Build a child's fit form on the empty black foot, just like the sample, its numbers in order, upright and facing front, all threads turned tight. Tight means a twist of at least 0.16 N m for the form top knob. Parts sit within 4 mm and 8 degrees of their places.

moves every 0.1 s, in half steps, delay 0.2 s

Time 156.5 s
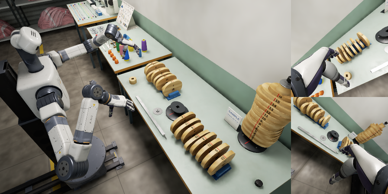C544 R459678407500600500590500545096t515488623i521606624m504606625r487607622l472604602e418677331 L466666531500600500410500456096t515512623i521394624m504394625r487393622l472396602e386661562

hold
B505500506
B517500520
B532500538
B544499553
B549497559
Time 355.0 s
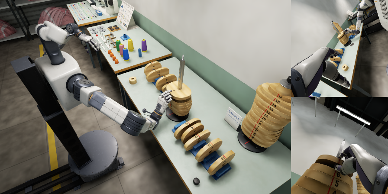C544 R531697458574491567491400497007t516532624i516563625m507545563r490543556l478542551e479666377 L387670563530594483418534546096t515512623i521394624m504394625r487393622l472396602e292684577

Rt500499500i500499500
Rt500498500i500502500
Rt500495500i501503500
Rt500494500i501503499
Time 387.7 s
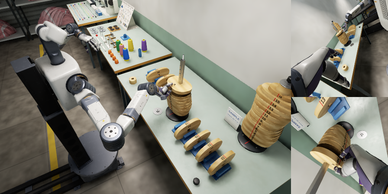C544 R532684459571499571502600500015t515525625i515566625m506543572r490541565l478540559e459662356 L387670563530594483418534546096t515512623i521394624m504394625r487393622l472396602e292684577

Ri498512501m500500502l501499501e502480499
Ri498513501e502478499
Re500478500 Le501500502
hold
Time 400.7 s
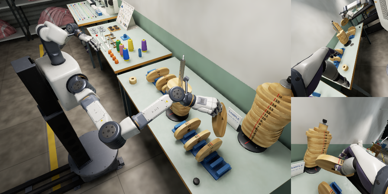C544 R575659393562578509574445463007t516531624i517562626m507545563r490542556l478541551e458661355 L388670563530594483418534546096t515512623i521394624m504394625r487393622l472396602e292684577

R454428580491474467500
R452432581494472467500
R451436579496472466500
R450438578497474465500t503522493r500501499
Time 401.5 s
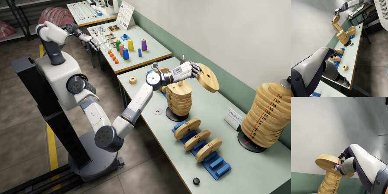C544 R555629428585543531546411495007t516532624i517563626m507545563r490543556l478541551e456663354 L388670563530594483418534546096t515512623i521394624m504394625r487393622l472396602e292684577

R445464574507470468500
R446474573507470468500
R448484569505470469500
R454498560504472470500e511518509
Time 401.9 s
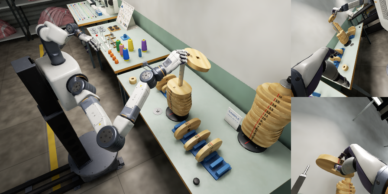C544 R543619445584521551525403499007t517532625i517563626m507545563r490543556l478541551e458664355 L388670563530594483418534546096t515512623i521394624m504394625r487393622l472396602e292684577

R464512546503476473500e509524509
R476522529502480479500
R488524514500486486500
R496518505499494491500
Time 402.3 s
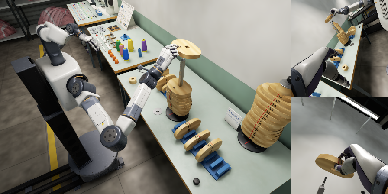C544 R534620458575504566505400500007t517532625i517563626m507545563r490543556l478541551e459668357 L388670563530594483418534546096t515512623i521394624m504394625r487393622l472396602e292684578

hold
hold
hold
R499498498
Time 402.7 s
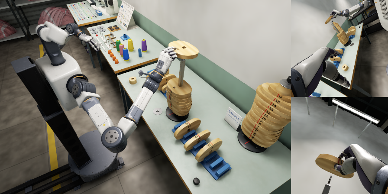C544 R533623459572500569500400500007t517532625i517563626m507545563r490543556l478541551e459669357 L388670563530594483418534546096t515512623i521394624m504394625r487393622l472396602e292684578

hold
hold
hold
hold
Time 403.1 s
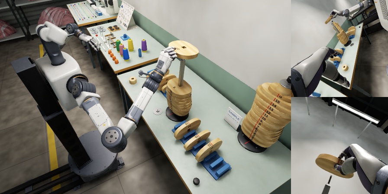C544 R533623459572500569500400500007t517532625i517563626m507545563r490543556l478541551e459669357 L388670563530594483418534546096t515512623i521394624m504394625r487393622l472396602e292684578

hold
R500510500500500497500
R500520500502500496500
R503528500e496494498
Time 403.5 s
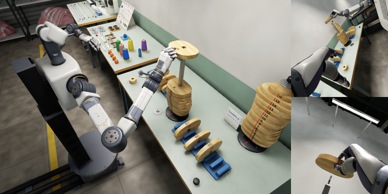C544 R533623459572500569500400500007t517532625i517563626m507545563r490543556l478541551e459670357 L388670563530594483418534546096t515512623i521394624m504394625r487393622l472396602e292684577

R503532500500502497500e497488495
R500536500e497488495
R498536501e498490497
R500534500e498488497
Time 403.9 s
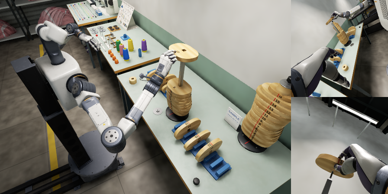C544 R534630459573498569498400500007t517532625i517563626m507545563r490543556l478541551e458668356 L388671563530594483418534546096t515512623i521394624m504394625r487393622l472396602e292684577

R500534500e499490498
R500528500e500494500
R498524501e500496500
R498514501e502494499
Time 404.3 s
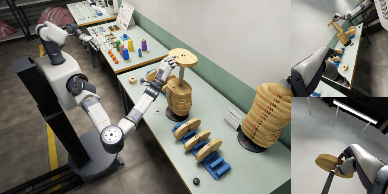C544 R534637459573498569498400500007t517532625i517563626m507545563r490543556l478541551e458666356 L388670563530594483418534546096t515512623i521394624m504394625r487393622l472396602e292684577

Re502496499
R500498500
hold
hold
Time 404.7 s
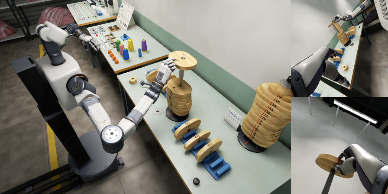C544 R534640459573498569498400500007t517532625i517563626m507545563r490543556l478541551e458666356 L388670563530594483418534546096t515512623i521394624m504394625r487393622l472396602e292684578

hold
R500512500
R500528500e503488500
R500550500e507482503
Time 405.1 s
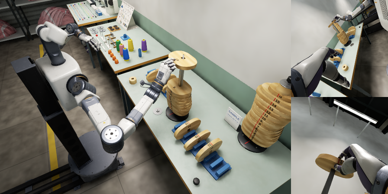C544 R534640459573498569498400500007t517532625i517563626m507545563r490543556l478541551e458666356 L388670563530594483418534546096t515512623i521394624m504394625r487393622l472396602e292684578

R499566498e512478506
R499586498e521474512
R498596501e533472518
R500596500t500521492i502478491e536482526
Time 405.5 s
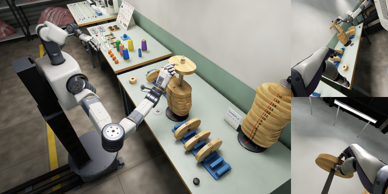C544 R533652459573498569498400500007t517532625i517563626m507545563r490543556l478541551e460661357 L388670563530594483418534546096t515512623i521394624m504394625r487393622l472396602e292684577

R500588500e538490529
R500570500
R500556500
R498540501
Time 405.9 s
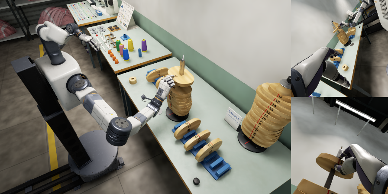C544 R533672459573498569498400500007t517531624i515562625m507545563r490543556l478541551e468658363 L388670563530594483418534546096t515512623i521394624m504394625r487393622l472396602e292684577

R498526501
R500512500
hold
hold
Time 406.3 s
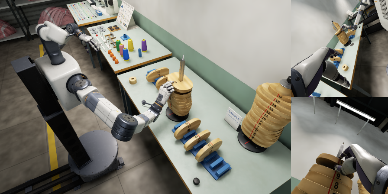C544 R533679459573498569497400499007t517532624i515563626m507545563r490543556l478541551e471658366 L388670563530594483418534546096t515512623i521394624m504394625r487393622l472396602e292684577

hold
Rt500510497i502488496
Rt500499500i500499500
Rt500498500i500502500
Rt500495500i500503500
Rt499493500i500504499m500500502r500499502l500499502
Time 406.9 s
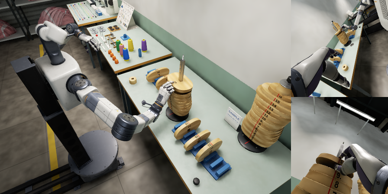C544 R533679459573498569498400500008t517532624i515565626m507545563r490543556l478541551e471658366 L387670563530594483418534546096t515512623i521394624m504394625r487393622l472396602e292684577

R502504499t499492500m500497504r500498506l501497503
Rt498491501i500501500m500498507r500499504l500498505
Rt498491501m500499507
Rt497491501m500500503r500498503l500500502
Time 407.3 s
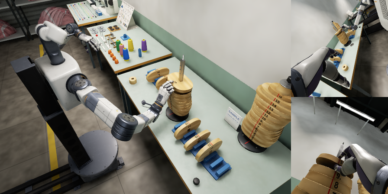C544 R533679458573498569497400500012t517529624i515569625m507542567r490541560l479539554e471658366 L387670563530594483418534546096t515512623i521394624m504394625r487393622l472396602e292684577

Rt497491501m500500502r500498504l501500502
R499506498m500500502
R488506494t497490501r500500502l501500502
R479506488l500500502
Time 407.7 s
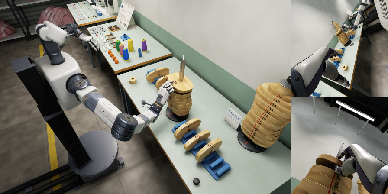C544 R532679458573498569497400499013t515527624i515569626m507542572r490539564l479539557e471658366 L387670563530594483418534546096t515512623i521394624m504394625r487393622l472396602e292684577

R472504485m499501501r500501501
R472502485501502504500r500501501
R476500487501506509500m500501501
R486500483503510515500t501504500m500501501
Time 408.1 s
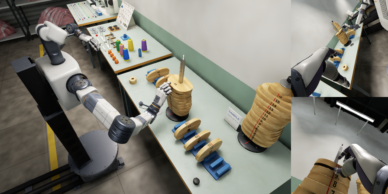C544 R527680456573499568499400499022t513519625i515569626m506543573r490540565l479539559e467658362 L388670563530594483418534546096t515512623i521394624m504394625r487393622l472396602e292684577

R495500472506516523500t502506500
R505502462508520529500t502506500e471494474
R514506454509522530500
R522508448508522529500
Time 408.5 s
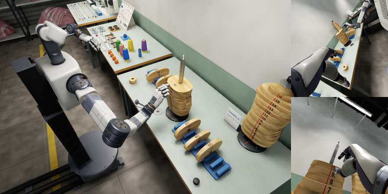C544 R526680450580508560514401494018t515524625i515569626m506543574r490540566l479539559e461658357 L387670563530594483418534546096t515512623i521394624m504394625r487393622l472396602e292684577

R528508443508522529500
R531510444508522529500
R534512441509522530500
R537514442509522530500
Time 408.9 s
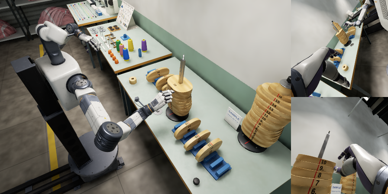C544 R532683437585523547534407484016t515525625i515569626m506543574r490540566l479539559e454657352 L387670563530594483418534546096t515512623i521394624m504394625r487393622l472396602e292684577

R538514443508522531500
R539514445508522531500
R540516447506522530500
R542518448506522530500
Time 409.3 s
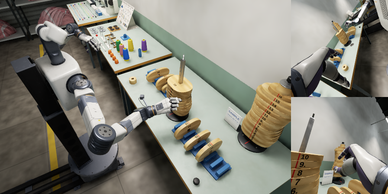C544 R540687424584540536551419472016t515525625i515569626m506543574r490540566l479539559e448656349 L387670563530594483418534546096t515512623i521394624m504394625r487393622l472396602e292684577

R543518450509522530500
R543520450509522530500
R544520451508522531500
R546520450508522531500
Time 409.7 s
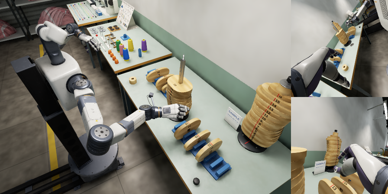C544 R549691413578557526562434458016t515525625i515569626m506543574r490540566l479539559e448656349 L387670563530594483418534546096t515512623i521394624m504394625r487393622l472396602e292684577

R546522450508522531500e516504508
R547522449508522531500
R547522449506522530500
R547524449506522530500
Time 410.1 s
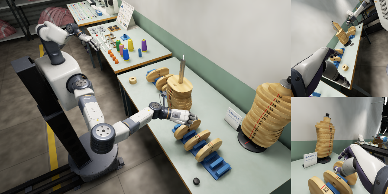C544 R559697402567572518567452444016t515525625i515569626m506543574r490540566l479539559e451656351 L387670563530594483418534546096t515512623i521394624m504394625r487393622l472396602e292684577

R549524448508522531500
R550524450508522531500
R548524451508522531500
R545524453508520531500
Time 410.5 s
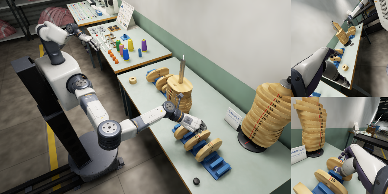C544 R569702390551585513566471431016t515525625i515569626m506543574r490540566l479539559e459656356 L387670563530594483418534546096t515512623i521394624m504394625r487393622l472396602e292684577

R542526455508520531500
R537526462506522530500
R528526470507522527500
R519522482506518523500
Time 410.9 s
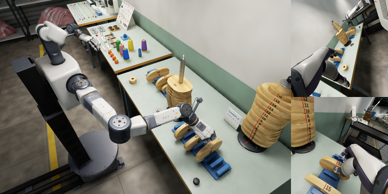C544 R577708381532594512559490420016t515525625i515569626m506543574r490540566l479539559e470656364 L387670563530594483418534546096t515512623i521394624m504394625r487393622l472396602e292684577

R510516490504512517500
R504510495501508509500
hold
R500500500498500501500
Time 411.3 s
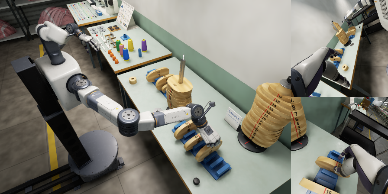C544 R579712378521597513552501414016t515525625i515569626m506543574r490540566l479539559e476656371 L388670563530594483418534546096t515512623i521394624m504394625r487393622l472396602e292684577

R500500500
R500500500500500500500
hold
hold
hold
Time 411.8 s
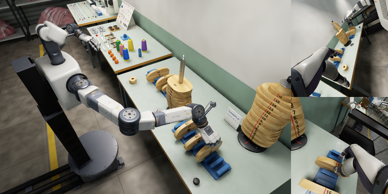C544 R579712378520597513552501414016t515525625i515569626m506543574r490540566l479539559e476656371 L387670563530594483418534546096t515512623i521394624m504394625r487393622l472396602e292684577

R500508500
R498516501499500498500
R498526501
R499532498
R500528500
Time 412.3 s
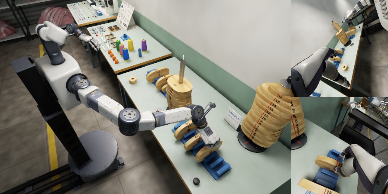C544 R579715378521597512552500414016t515525625i515569626m506543574r490540566l479539559e476657371 L387670563530594483418534546096t515512623i521394624m504394625r487393622l472396602e292684577

R500518500
R500508500
hold
hold
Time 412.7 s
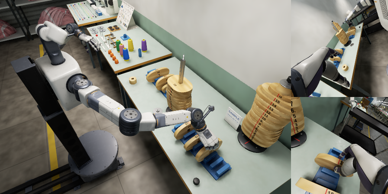C544 R579720378521597512552500414016t515525625i515569626m506543574r490540566l479539559e477657372 L388670563530594483418534546096t515512623i521394624m504394625r487393622l472396602e292684577

Rt500506500i500494500
hold
Rt500506500i500494500
Rt500501500i501493500
Rt500508497i501491497
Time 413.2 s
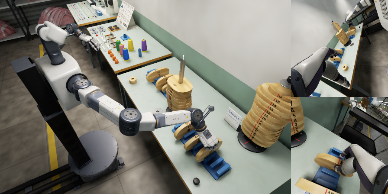C544 R579720378521597512552500414010t515529625i515564626m506543574r490540566l479539559e477657372 L387670563530594483418534546096t515512623i521394624m504394625r487393622l472396602e292684577

Rt501517494i502485494m500500497r500500497l501500498
Rt502525491i503480491
Rt503523492m500500497r500500497l501500497
Rm500500497r500500497
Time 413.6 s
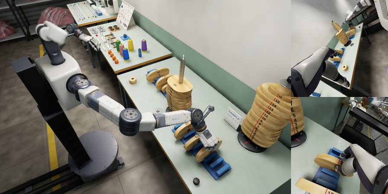C544 R579720378521597512552500414007t515531624i515562625m506544572r490540563l479539558e477657372 L388670563530594483418534546096t515512623i521394624m504394625r487393622l472396602e292684577

Rm500500497r500500497l501500497
R500496500m500500497r500500497
R500486500
R500470500m500500497r500501497l500500498
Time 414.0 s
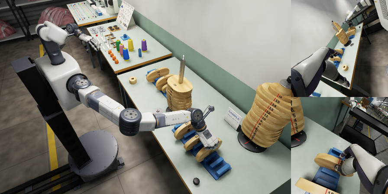C544 R579720378521597512552500414007t515531624i515562625m506544568r491540560l480539555e477657372 L388670563530594483418534546096t515512623i521394624m504394625r487393622l472396602e292684577

R500456500
R498446501499498498500m500500497r499501498l500501498
R497446502497494492500
R496450508495490486500m500501498r499501499l500501499
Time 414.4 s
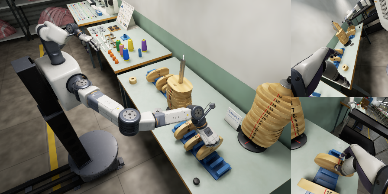C544 R579712378521597512552499415007t515531624i515562625m506544565r491541557l479539552e476656371 L388670563530594483418534546096t515512623i521394624m504394625r487393622l472396602e292684577

R493442517489482481500
R490432531484476477500
R486420546479474473500m500500499r500502499l500501499
R481416560474472474500
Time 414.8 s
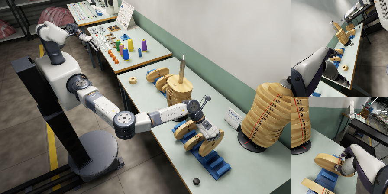C544 R578699382533594508561485422008t515531624i515562625m506545563r490541556l479540552e470655365 L388670563530594483418534546096t515512623i521394624m504394625r487393622l472396602e292684577

R479414571473470475500
R479416577473472475500
R474416580473472475500
R472412584473472473500
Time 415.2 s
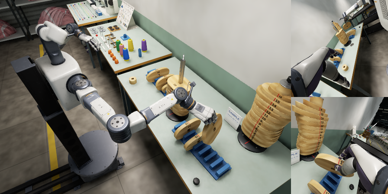C544 R575680396549587498570459442008t515531624i515562625m506545562r490543556l478541551e466655361 L388670563530594483418534546096t515512623i521394624m504394625r487393622l472396602e292684577

R469412584478472469500
R466412583481472467500
R462412581486472466500e498504497
R460412578487470465500e498506497
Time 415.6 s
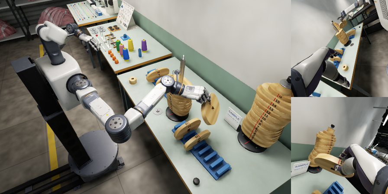C544 R569661414568573496568435466008t515531624i515562625m506545562r490543556l478541551e466654361 L388670563530594483418534546096t515512623i521394624m504394625r487393622l472396602e292684577

R457412575492470464500e495504493
R453412573494468465500e495500493
R452416566497468465500e494500492
R449418563502466464500e491502491
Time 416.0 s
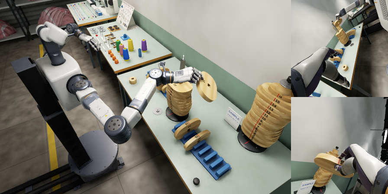C544 R560641431584553508554417486008t515531624i515562625m506545562r490543556l478541551e465655360 L388670563530594483418534546096t515512623i521394624m504394625r487393622l472396602e292684578

R446424563503466466500e491502491
R446430558503466466500e494504495 Le502500499
R445440554504466468500
R446448551507464468500
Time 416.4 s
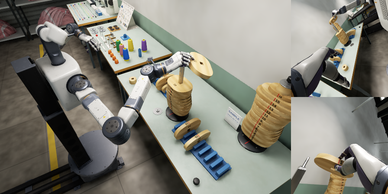C544 R549623445590530530533406496008t515531624i515562625m506545562r490543556l478541551e463656359 L388670563530594483418534546096t515512623i521394624m504394625r487393622l472396602e292684577

R448468547505464469500
R450488540504466470500
R464516528501472474500
R477534519499478478500
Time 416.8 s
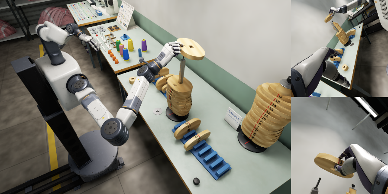C544 R537615456584509554512401498008t516531624i515562625m506545562r490543556l478541551e461656358 L388670563530594483418534546096t515512623i521394624m504394625r487393622l472396602e292684577

R490538510498486484500
R495530503499492491500
R498514501
R498502501
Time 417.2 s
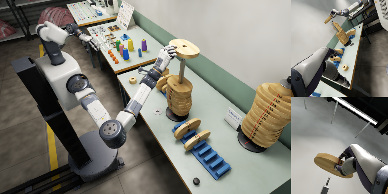C544 R534622459578501563501400500008t516531624i515562625m506545562r490543556l478541551e460657356 L388670563530594483418534546096t515512623i521394624m504394625r487393622l472396602e292684577

hold
hold
hold
hold
